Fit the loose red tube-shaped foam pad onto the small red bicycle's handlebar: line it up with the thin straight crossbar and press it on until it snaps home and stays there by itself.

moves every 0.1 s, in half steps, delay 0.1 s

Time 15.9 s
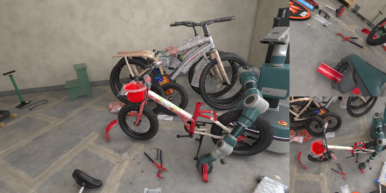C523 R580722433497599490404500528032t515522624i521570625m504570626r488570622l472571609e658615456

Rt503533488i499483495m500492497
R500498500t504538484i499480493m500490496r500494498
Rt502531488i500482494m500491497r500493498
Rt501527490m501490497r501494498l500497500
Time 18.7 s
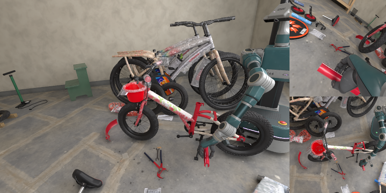C523 R580687433497599490404500528028t515524625i521567625m504567626r488566622l472564609e658580455

R500460500t501501500e497464503
R500472500e495474507
R502484501e496488505
hold
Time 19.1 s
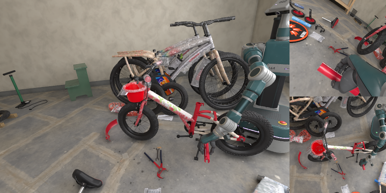C523 R580680433497599490404500528028t515524625i521567625m504567626r488566622l472564609e658572456

hold
R500496500t500502500i500498500m500499500l500499500
Ri500501500m500501500r500503500l500507500
hold
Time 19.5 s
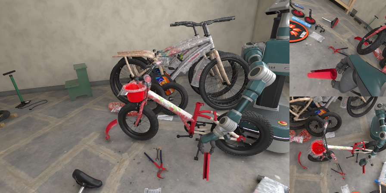C523 R580679433497599490404500528026t516525625i521566625m504566625r488566622l472564609e658572456

hold
Rt500501500l500501500
R502494505504500500500i500499500r500499500
R506486513517500496500m500499500l500499500
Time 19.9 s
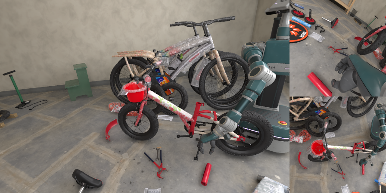C523 R580679433497599490404500528026t516526625i521567625m504567626r488568622l472570609e658572456

R507478520524500492500e478474500
R507476522526502493500t499500500e473472503
R506478524526500493500e474478505
R507478522527500491500
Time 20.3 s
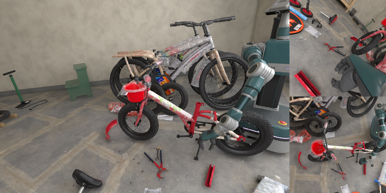C523 R582675438502600507404500529025t515527625i521566625m504567626r488567622l472570609e655567456

R507478522527500491500
R509478523526500493500
R509478523526500493500
R509480523526500493500
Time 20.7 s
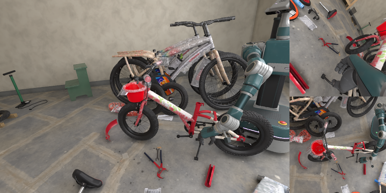C523 R583671444508596527404500529025t515527625i521566625m504567626r488567622l472570609e652564456

R506484519522500493500
R503492510512500496500
hold
hold
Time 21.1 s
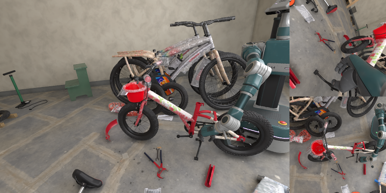C523 R584668448512591539404500529025t515527625i521566625m504567626r488567622l472570609e651565457

hold
R510498485488506498500t500496500i500505500m500505500r500505500l500504500
R518496470477514493500t500490500i500510500m500510500r500510500l500510500
R521496463474516490500t500485500i500515500m500515500r500513500l501513500
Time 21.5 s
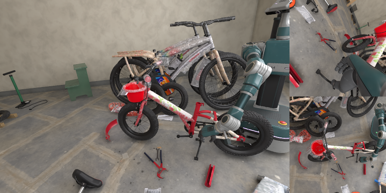C523 R586668445514593533405503532030t515524625i521569625m504569626r488570622l472572610e651564457

R522498464474514490500t500483500i500517500m500517500r500515500l500516499
R522496464474514490500t500484500i500516500m500516500r500516500l500514498
R522496464474516490500l500509498
R522500464474516490500i500504500
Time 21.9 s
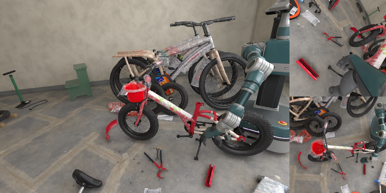C523 R591668435525596509411519542073t515503625i521591625m504591626r488591622l472593608e652559456

R522498464471514491500
R522498465472516489500l500501500
R522498465474516490500
R522500465474514490500
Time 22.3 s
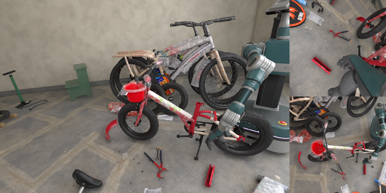C523 R596668427532594489417533545076t515501625i521592625m504593626r488593622l472594607e652557455

R519500467475514493500
R512498481485510494500
R505498493
hold
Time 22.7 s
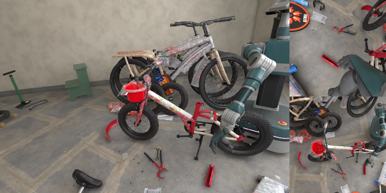C523 R599668421535590473423544547076t515501625i521592625m504593626r488593622l472593608e653556455

hold
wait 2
R502502501
R502510501e504516500
R501522503e503528499
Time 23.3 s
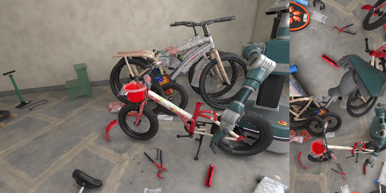C523 R599669421535590473423544547076t515501625i521592625m504593626r488593622l472593608e653556455

R502534501e500538500
R501544498e499550502
R500548500e499554502
R500546500e497550501
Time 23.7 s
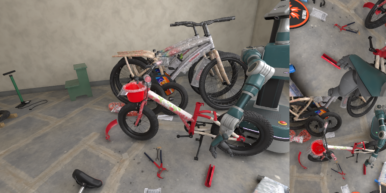C523 R599679421535590473423544547076t515501625i521592625m504593626r488593622l472593608e653567455

R500542500e499546502
R500536500e500540500
R502538501e500542500
R502542501e500544500
